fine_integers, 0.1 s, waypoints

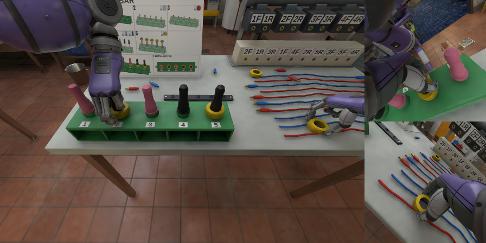R 479 -435 820, 0 0 -100, 97 25 0, 46, tips 15 15 124, 24 76 126, 6 76 125, -10 40 65. L 467 186 895, -1 1 -100, 100 6 -1, 37, tips 37 -32 120, 24 -84 126, 6 -84 125, -10 -40 66. Base. Head 0 50. Camera 194 2 1170, 64 0 -76, 0 -100 0
47886,-43494,81953,-19248,-24816,8,4593,1499,1542,12437,2360,7645,12566,589,7626,12530,-993,4047,6489,46690,18606,89531,-21364,-22767,16,3692,3663,-3193,12029,2354,-8382,12565,633,-8389,12528,-991,-3986,6572,0,0,0,5,8740

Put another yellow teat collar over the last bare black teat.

48174,-43631,81725,-19311,-24722,-72,3093,1596,3085,12187,2317,6845,12421,589,7025,12386,-992,4032,6193,47026,18384,89283,-21500,-22654,1,8416,-411,1488,11699,2352,-8336,12563,629,-8439,12530,-991,-3986,6583,69,-45,-26,-145,8781
